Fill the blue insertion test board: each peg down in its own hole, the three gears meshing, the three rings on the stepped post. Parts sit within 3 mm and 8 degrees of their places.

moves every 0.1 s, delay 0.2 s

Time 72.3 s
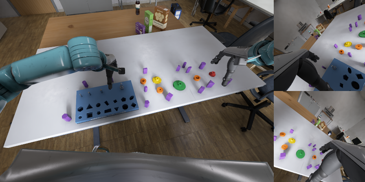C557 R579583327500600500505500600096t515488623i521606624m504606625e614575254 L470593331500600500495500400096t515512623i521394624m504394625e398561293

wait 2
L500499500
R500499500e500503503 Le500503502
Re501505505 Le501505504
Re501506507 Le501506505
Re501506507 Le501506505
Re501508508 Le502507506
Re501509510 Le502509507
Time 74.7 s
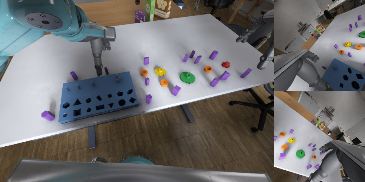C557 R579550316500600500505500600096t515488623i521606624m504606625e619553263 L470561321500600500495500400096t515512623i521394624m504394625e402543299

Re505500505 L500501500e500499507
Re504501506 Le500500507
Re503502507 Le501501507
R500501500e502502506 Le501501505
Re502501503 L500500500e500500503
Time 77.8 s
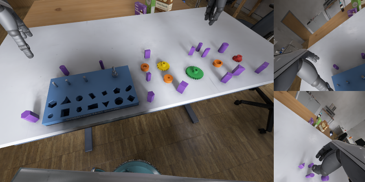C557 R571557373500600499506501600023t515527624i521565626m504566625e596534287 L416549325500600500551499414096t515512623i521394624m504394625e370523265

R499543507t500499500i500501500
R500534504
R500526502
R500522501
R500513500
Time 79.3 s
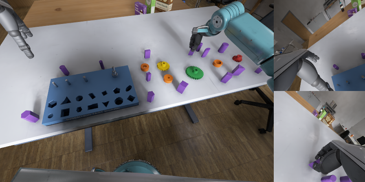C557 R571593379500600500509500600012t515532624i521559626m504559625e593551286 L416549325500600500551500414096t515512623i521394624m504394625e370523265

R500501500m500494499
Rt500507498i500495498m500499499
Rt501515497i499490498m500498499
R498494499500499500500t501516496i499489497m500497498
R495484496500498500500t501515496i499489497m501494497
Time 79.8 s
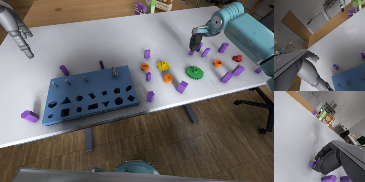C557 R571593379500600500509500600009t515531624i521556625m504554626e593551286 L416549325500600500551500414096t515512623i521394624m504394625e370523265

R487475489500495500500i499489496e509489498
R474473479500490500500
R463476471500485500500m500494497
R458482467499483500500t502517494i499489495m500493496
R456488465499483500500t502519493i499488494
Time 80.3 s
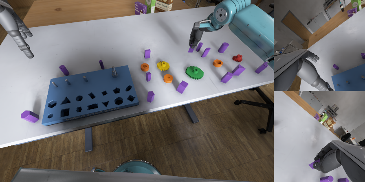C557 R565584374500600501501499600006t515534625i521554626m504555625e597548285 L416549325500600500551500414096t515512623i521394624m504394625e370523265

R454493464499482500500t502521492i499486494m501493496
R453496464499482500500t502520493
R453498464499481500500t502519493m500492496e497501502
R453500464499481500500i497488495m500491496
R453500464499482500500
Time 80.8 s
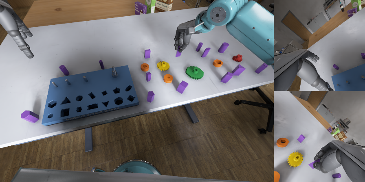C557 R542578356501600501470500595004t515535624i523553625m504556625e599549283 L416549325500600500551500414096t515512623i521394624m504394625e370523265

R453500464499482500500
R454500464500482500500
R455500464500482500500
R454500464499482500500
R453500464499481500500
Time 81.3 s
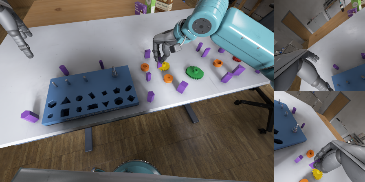C557 R518578338502600501441500580003t515535624i523552625m504555625e594550286 L416549325500600500551500414096t515512623i521394624m504394625e370523265

R454500464500481500500e475500511 L500500500
R454501464500482500500e473499511
R454502464500482500500
R454503464500482500500
R455505465500482500500
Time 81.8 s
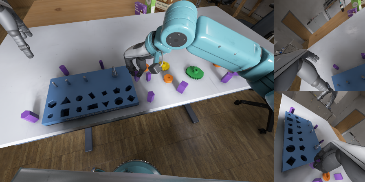C557 R494578319502600501418501557003t515535624i522552625m504555625e581551292 L416549325500600500551500414096t515512623i521394624m504394625e370523265

R459508467499484500500t504518493i497487494
R464510472499486500500
R473510479500489501500
R484509487500493501500m501494497
R493507494
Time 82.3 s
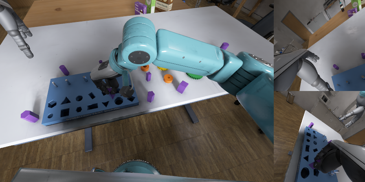C557 R471581302502600501404502529004t515535624i521553625m503555625e563553295 L416549325500600500551500414096t515512623i521394624m504394625e370523265

R497504498
hold
hold
Rt504513496i500491496m501495497
hold
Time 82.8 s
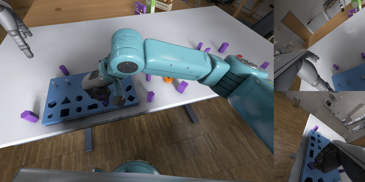C557 R467584298502600501403501523004t514535624i520553625m503556625e559555295 L416549325500600500551500414096t515512623i521394624m504394625e370523265

R500501500499499501500i500490496m501493497
R500503500498498501500
R500503501
R500503501500499500500
R500504500
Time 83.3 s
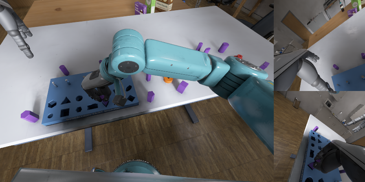C557 R467585298501600500402501522004t515535624i522553625m503555625e560556295 L416549325500600500551500414096t515512623i521394624m504394625e370523265

R500505500
R500506500
R500506500
R500506500
R500506500
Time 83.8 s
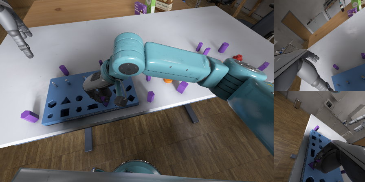C557 R467587298501600500402501521004t515535624i522553625m503555625e560557295 L416549325500600500551500414096t515512623i521394624m504394625e370523265

R500506500
R500506500
R500505500
R500503500
hold
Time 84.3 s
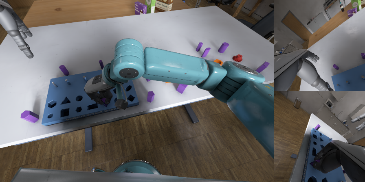C557 R467590298501600500402501521004t515535624i522553625m503555625e560559294 L416549325500600500551500414096t515512623i521394624m504394625e370523265

Rt503515496i498489495
Rt503517495i498487495m501493497
Ri498488495
Rt501507498i499495498m501497499 L493500496500497500500
R500500500t500499500i500501500m500500499 L483500491500494500500
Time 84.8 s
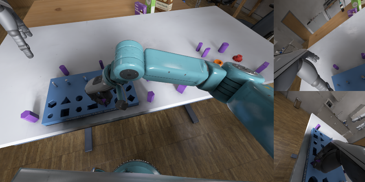C557 R467591298500600500402500521004t515534624i522552625m503555625e560559294 L416549325500600500551500414096t515512623i521394624m504394625e370523265

Ri500501500m500501500 L470500485500490500500
R499499500t500498500i500502500m500502500 L459500479500487501500
R499498500t500498500i500502500m500502500 L453500475500484501500
R500497500t500496500i500504500m500504500 L451500474500483500500
R502493501t500496500i500510500m500508500 L451500475500483500500
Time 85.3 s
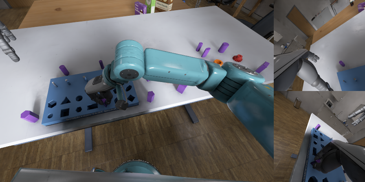C557 R467591298501600500402501521008t515533625i522554625m503557626e560559294 L405549319500600500562500421096t515512623i521394624m504394625e366525256

R505488502t500502500i499505500m501503500 L451500475500484500500
R516485507500502500500t500498500i499507500m501505500 L456500478500486501500
R531484514500504500500t500494500i499507500m500507500 L463500481500487501500
R543489520500506500500t500494500 L474500486499491501500
R548495523500507500500i500504500m500504500 L483499491499494500500
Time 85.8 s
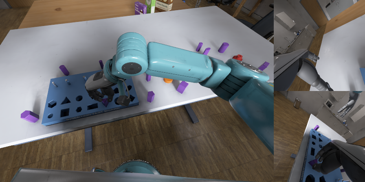C557 R469586299500600500403500522017t515530625i521563625m504563626e563557294 L380549306500600501582500442096t515512623i521394624m504394625e361530237

R550500523499507500500e545496488 L491500496500497500500
R551500524499506500500 L497500499
R551500523500506499500
R551501523500507499500
R551500523500507500500
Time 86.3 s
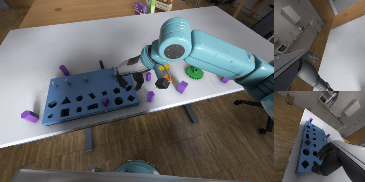C557 R494583311500600500406500533030t515525625i521569625m504570626e585555289 L371549302500600500587500451096t515512623i521394624m504394625e360532231

R551500524500507500500
R551500524500507500500
R551500524500507499500
R551500524500507499500
R551500523500506500500
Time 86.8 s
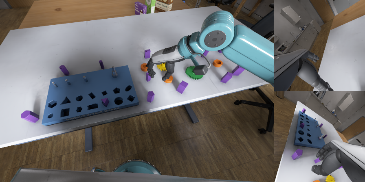C557 R521583323500600500411500545030t515525625i521569625m504570626e603554279 L371549302500600500587500451096t515512623i521394624m504394625e360532231

R551501523500507500500
R550501523500507500500
R549502523500507499500e512493489
R549505523500506499500e509494491
R542512519500505500500
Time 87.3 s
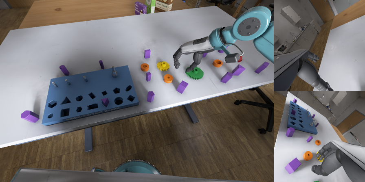C557 R547584335499600500417500555030t515525625i521569625m504570626e613552270 L371549302500600500587500451096t515512623i521394624m504394625e360532232

R531520514500504500500
R519521508500503499500
R509517504
R502509501
R500504500
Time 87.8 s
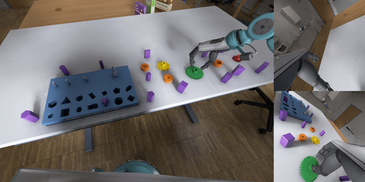C557 R566590343500600499421500562030t515525625i521569625m504570626e615552266 L371549302500600500587500451096t515512623i521394624m504394625e360532232

hold
hold
R500506500501500501500
R500511500t500505500i500497500m500497500
R501513500t500507500i500495500m500494500
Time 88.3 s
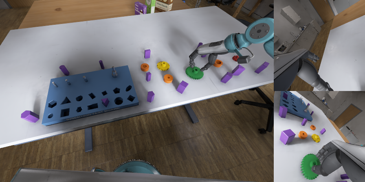C557 R567593344500600499422501562030t515525625i521569625m504570626e615553266 L371549302500600500587500451096t515512623i521394624m504394625e360532232

R500511500500501500500i500495500
R500507500t500505500i500495500m500494500
Rt500501500i500499500m500499500
Rt501508498i500495499m500498499
Rt502515495i500491497m500496498 L500500500
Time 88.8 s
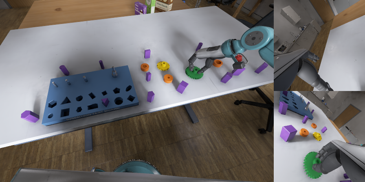C557 R567598344499600500422499563019t515530625i521564626m504564626e615555265 L371549302500600500587500451096t515512623i521394624m504394625e360532232

Rt502518494i499489496m500495497
Rt501516495m500495498
R500501500t501511497i499492498
R499494500t501512496i500491497
R496483499t501514495i500490497
R488469498500499500500
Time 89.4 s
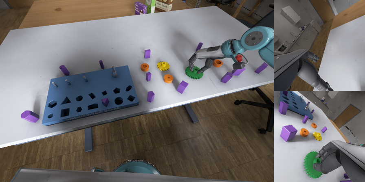C557 R567598344499600500422499563015t515533624i521563625m504563625e615555265 L371549302500600500587500451096t515512623i521394624m504394625e361532232

R477459497
R464458495500499500500t502516495i499489497m501494498
R455464494500498500500t502518494i499488496m501493498e488487519
R449473493500498500500e484489521
R445481492500498500500
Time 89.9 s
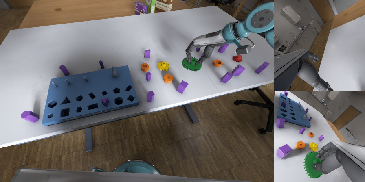C557 R556581342500600500421500562015t515533624i522563625m504563625e614551269 L371549302500600500587500451096t515512623i521394624m504394625e360532231

R443488491500498500500t502517494
R442494491500498501500
R442497491500498501500t502516495i498489497m500494498
R442499491500497500500
R442500491
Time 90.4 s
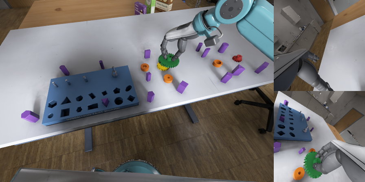C557 R530574338500600500419500559014t515533624i522562625m504562625e602548281 L371549302500600500587500451096t515512623i521394624m504394625e360532231

R442500491501498500500t501515495i499490496e462496520
R442499491501498501500t501514496m501495498e460495519 Le500503502
R442500491500498501500i500491497
R442500491500498501500
R442500491500498500500t501515495i499490497
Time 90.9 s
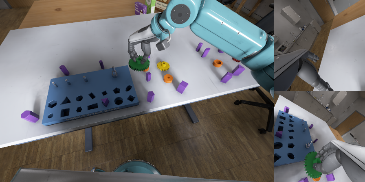C557 R496573333500600500417500556015t515532624i521563625m504562625e582546293 L371549302500600500587500451096t515512623i521394624m504394625e360532232

R442501491501497500500
R442502491
R442505491500498501500e451488501
R443508491500498501500e453479499
R448510492501498500500e457476496
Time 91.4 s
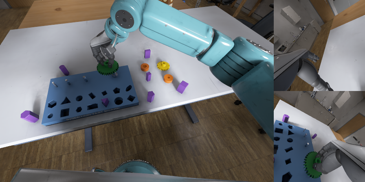C557 R466574329500600500415500552015t515533624i521563625m504562625e557545298 L371549302500600500587500451096t515512623i521394624m504394625e360532232

R455514493e461481493
R467515496500499501500e471489493
R482513498e483496496
R493509500e494499498
hold
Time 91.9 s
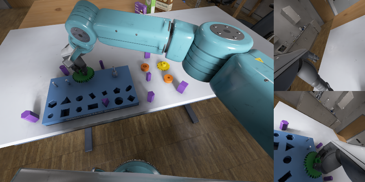C557 R443581325500600500413500550015t515533624i521563625m504562625e535536295 L371549302500600500587500451096t515512623i521394624m504394625e361532232

R500501500
hold
hold
R500500501501499500500
R501499502501498500500
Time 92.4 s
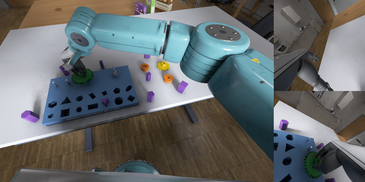C557 R442583325500600500413500550015t515533624i521563625m504562625e533536295 L371549302500600500587500451096t515512623i521394624m504394625e360532232

R501500503502498500500
R501501503
R500502501
R500503500
R500505500
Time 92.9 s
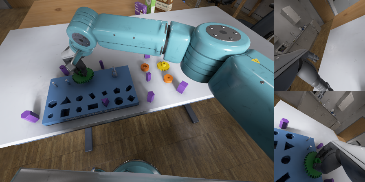C557 R442583326500600502412499548015t515533624i521563625m504562625e533536295 L371549302500600500587500451096t515512623i521394624m504394625e360532232

R500506500500499500500
R500506501
R500507501
R500506500
R500506501
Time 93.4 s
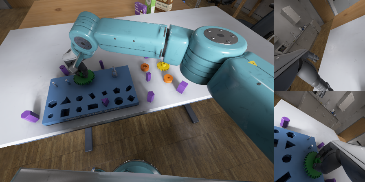C557 R442586326500600502412499547015t515532624i521562625m504562625e533537295 L371549302500600500587500451096t515512623i521394624m504394625e360532232

R500506501
R500506501
R500506501
R500506501
R500506501
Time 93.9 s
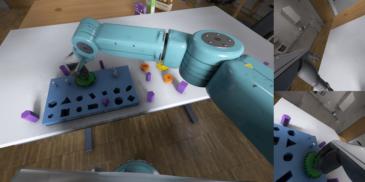C557 R442589326500600502412499547015t515532624i521562625m504562625e533539295 L371549302500600500587500451096t515512623i521394624m504394625e360532232

R500506501
R500506501
hold
hold
hold
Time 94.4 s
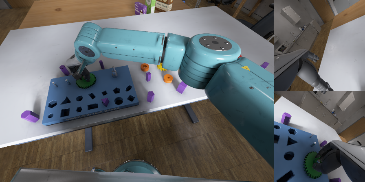C557 R442591326499600502412499547015t515532624i521562625m504562625e533541295 L371549302500600500587500451096t515512623i521394624m504394625e360532232

Rt500508498i500495499m500498499
R500502501t500501500i500500501m500499500
R500501501t500499500i500501500m500501500
R500500500t500498500i500502500m500502500
Rt500498500i500502499m500503500
R501498500t500498500i500503500m500503500
R504490501t500496500i500503500m500504500
R510481501t500498500i500501500m500502500
R525475502500498500500e527485508
R540474504499496500500e541485510
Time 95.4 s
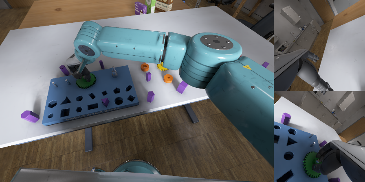C557 R443590326500600502412499547023t516528624i521567625m504566625e534540295 L371549302500600500587500451096t515512623i521394624m504394625e361532232

R551479506499495500500e551490508
R556485506499495500500
R558491505499494499500
R558495505499494499500
R558500506499494499500
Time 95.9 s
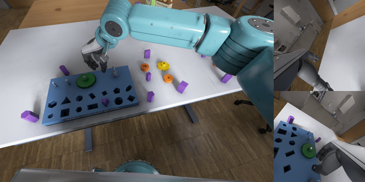C557 R463578329499600502409498542025t516527624i521567625m504567625e555534298 L371549302500600500587500451096t515512623i521394624m504394625e360532232

R559504506499495499500e549505490
R558508505498495499500e546506487
R556512505498495500500e542509485
R548516505499495500500
R538518504500496499500
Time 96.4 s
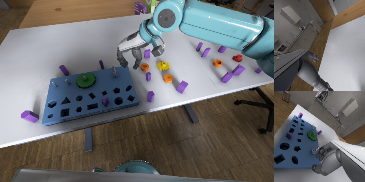C557 R490578331500600502406499534025t516527624i521567625m504567625e581537294 L371549302500600500587500451096t515512623i521394624m504394625e360532232

R523517502
R512514501499499499500
R504508501
hold
hold
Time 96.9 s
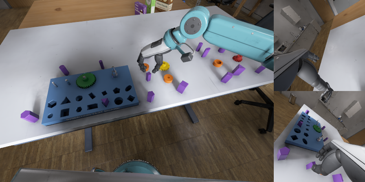C557 R510586333500600501404500527025t516527624i521567625m504567625e593542288 L371549302500600500587500451096t515512623i521394624m504394625e360532232

hold
R500506499
R500512499500500501500t499504500i500497500m500497500
R500514499t499506500i500495500m500495500
R500512500m500495500
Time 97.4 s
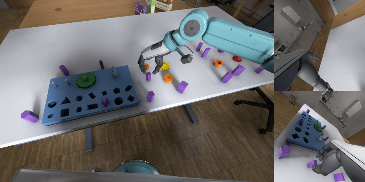C557 R511589332500600500404500527025t516527624i521567625m504567625e593543288 L371549302500600500587500451096t515512623i521394624m504394625e360532232

R500508500t500505500i500495500m500495500
R500504500t500504500i500495500m500495500
Rt501503499i499498499m500499499
Rt501510496i499495498m500497498
Rt502517493i499492496m500496497
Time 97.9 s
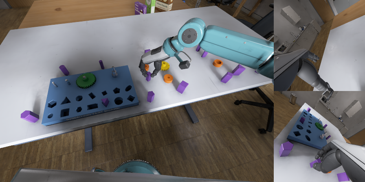C557 R511593332500600500404500527012t515533625i522560626m504561626e593546288 L371549302500600500587500451096t515512623i521394624m504394625e360532232

Ri500491497m500494498
Ri500491497m501493497
R498495500t499507498i500495499m501494498
R496487498
R487480493500501500500
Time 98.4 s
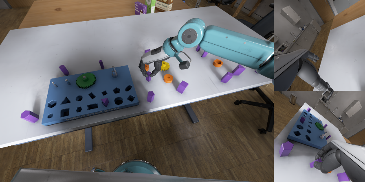C557 R511593332500600500404500527006t516538623i522557624m504561625e593546288 L371549302500600500587500451096t515512623i521394624m504394625e360532232

R473478487500502500500
R462481482501503500500t500509497e480485512
R456486478500503500500t500511496i499496498m500493497e474486513
R454492477500504500500
R453497477500504500500t500512496i499495498m501492497
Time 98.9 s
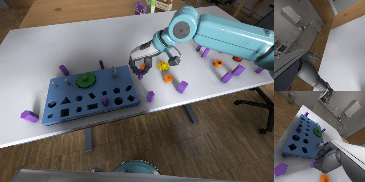C557 R498583327500600501405500530007t515537623i521557624m504561625e588541291 L371549302500600500587500451096t515512623i521394624m504394625e360532232

R453500477500504500500i500494498m501492497
R453501477501503500500t500513496
R458502479501503500500
R464503482500503501500i499494498
R473504487500502501500t500513495m500491496e476499502
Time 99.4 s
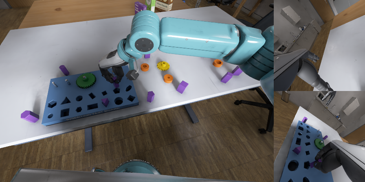C557 R474583315501600501407500536006t515537623i522556624m504561625e570538297 L371549302500600500587500451096t515512623i521394624m504394625e360532232

R483505492
R492504496m501491496
hold
hold
R500500500500501500500
